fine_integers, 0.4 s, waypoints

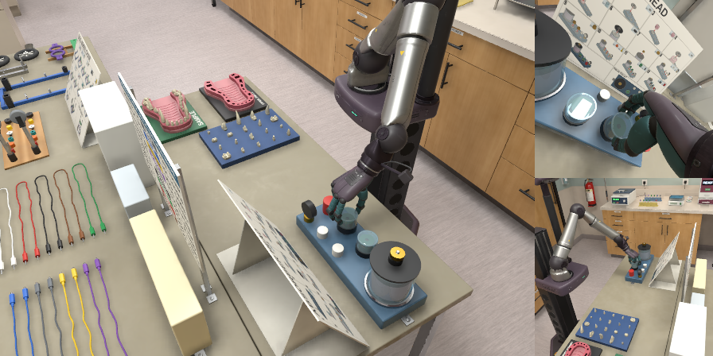R 369 444 99, 0 0 -100, 100 9 0, 45, tips 14 15 124, 24 75 125, 6 75 125, -10 43 56, -22 42 51. Base. Camera 792 1080 923, -23 -70 -67, -94 35 -5
36896,44369,9929,21203,23170,11,4463,1424,1522,12425,2395,7500,12498,585,7471,12524,-1046,4333,5556,-2216,4210,5101,0,0,0

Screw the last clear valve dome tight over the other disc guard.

36940,44369,9423,21208,23165,13,3008,1564,3724,12028,2274,6342,12291,569,6456,12269,-1067,4366,5525,-2146,4121,5075,-3,6,-1
